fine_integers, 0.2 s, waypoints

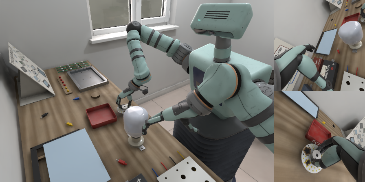R 480 -191 42, 0 1 -100, 97 -24 0, 24, tips 13 21 104, 18 59 105, 3 58 105. L 484 215 241, 0 0 -100, -91 41 0, 81, tips 13 32 89, 18 -110 90, 4 -111 91. Base. Camera 696 475 591, -33 -77 -54, -92 39 0
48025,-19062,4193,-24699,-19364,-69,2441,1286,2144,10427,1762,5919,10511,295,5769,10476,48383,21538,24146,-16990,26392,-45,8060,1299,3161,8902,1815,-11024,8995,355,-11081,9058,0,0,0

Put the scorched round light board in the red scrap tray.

50050,-19276,7006,-24815,-19267,62,945,1452,3750,9975,1699,4600,10151,339,5200,10305,48325,21546,24169,-16989,26389,-46,8060,1304,3177,8889,1824,-11029,8989,356,-11115,9102,-10,-3,2
